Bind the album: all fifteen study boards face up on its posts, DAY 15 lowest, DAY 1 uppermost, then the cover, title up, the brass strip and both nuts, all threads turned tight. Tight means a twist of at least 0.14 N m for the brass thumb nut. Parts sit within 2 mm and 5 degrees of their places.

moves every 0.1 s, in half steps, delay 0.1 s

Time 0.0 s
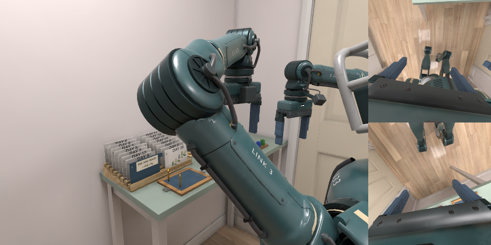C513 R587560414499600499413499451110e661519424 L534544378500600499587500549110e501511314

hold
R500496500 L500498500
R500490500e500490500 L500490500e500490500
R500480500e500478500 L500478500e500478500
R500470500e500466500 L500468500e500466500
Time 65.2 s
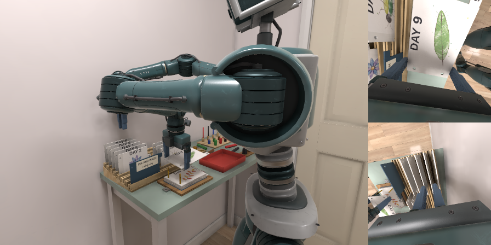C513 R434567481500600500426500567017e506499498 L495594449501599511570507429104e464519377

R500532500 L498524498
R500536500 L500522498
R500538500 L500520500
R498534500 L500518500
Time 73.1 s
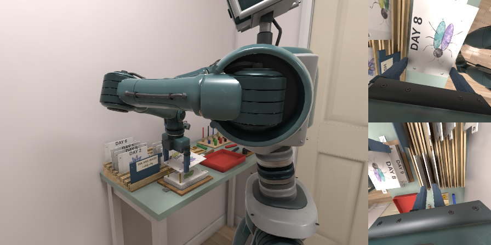C513 R484576496500600500426500567017e551503526 L494597449500599511571508430104e464517378

R500536500 L500520498
R500534502 L500518500
R500530502 L500518498
R500526500 L500520498
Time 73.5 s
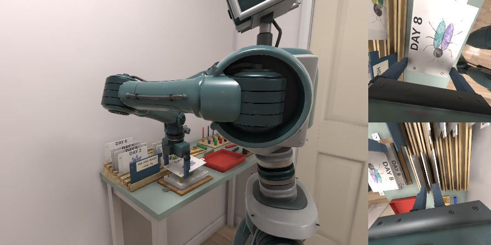C513 R484583497500600501426500567017e549506526 L494601449500599511570508430105e465518379

R500522500 L500522498498500500500
R500518500 L500528498490500499500
R500516500 L500530498482500500500
R500514500 L500526498482500500500
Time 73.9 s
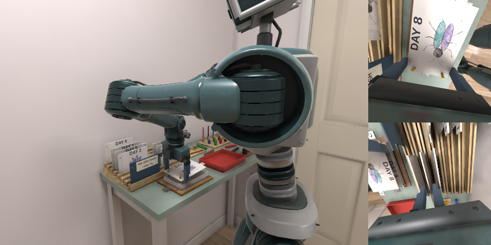C513 R484588496500600501426499567017e548507526 L494607449500600505570503429105e467522383

R500510500500500500483 L500518498488500501510
hold
L500502500
R500500500
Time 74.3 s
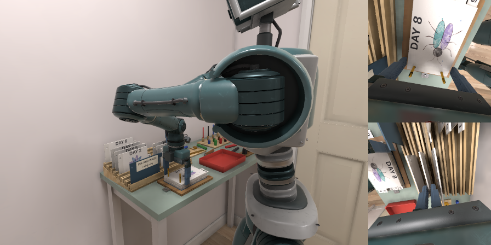C513 R484589496500600501426499567004e548507526 L494609448499600499570500429110e469524385

hold
hold
R500496500 L500496500
R500476500 L500474502
R500448500 L498448502502500502500
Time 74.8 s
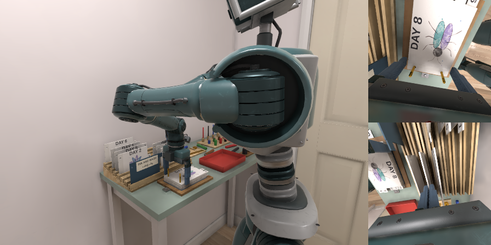C513 R484587496500600501426500567002e549507526 L494607449499600499570500429110e468522385

R500420498e510492499 L487424507511498511500e489440487
R500402496498500498500e514474499 L477414512522498522500
R496398484489500489500e495462493 L470422517529498533500
R487410467480500478500e461464484 L466434519533498537500
